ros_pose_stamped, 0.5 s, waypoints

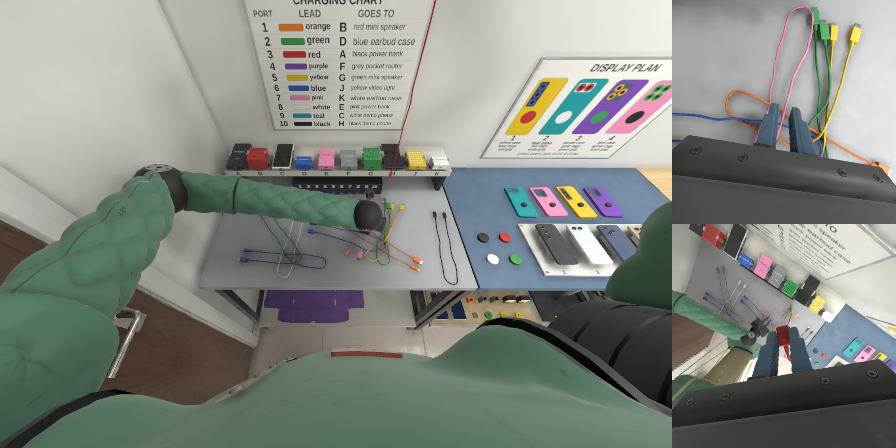R 760 -288 1512, 13 10 -99, 58 -81 0, 15. L 599 -214 854, 44 -25 -87, -49 -87 0, 15. Base. Head -9 54. Camera 137 -17 1549, 57 -9 -82, -16 -99 0
right_pose: {position: {x: 0.7598, y: -0.2879, z: 1.5119}, orientation: {x: -0.949, y: -0.304, z: -0.078, w: 0.025}}
right_gripper: {position: 0.0150}
left_pose: {position: {x: 0.5989, y: -0.2141, z: 0.8540}, orientation: {x: 0.934, y: -0.246, z: 0.251, w: 0.067}}
left_gripper: {position: 0.0148}
base: {forward: 0.0000, left: 0.0000, turn_left: 0.000}
head: {pan: -0.164, tilt: 0.948}

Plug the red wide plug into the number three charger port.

right_pose: {position: {x: 0.7595, y: -0.2877, z: 1.5122}, orientation: {x: -0.949, y: -0.304, z: -0.078, w: 0.025}}
right_gripper: {position: 0.0001}
left_pose: {position: {x: 0.5857, y: -0.2086, z: 0.8673}, orientation: {x: 0.930, y: -0.251, z: 0.258, w: 0.071}}
left_gripper: {position: 0.0300}
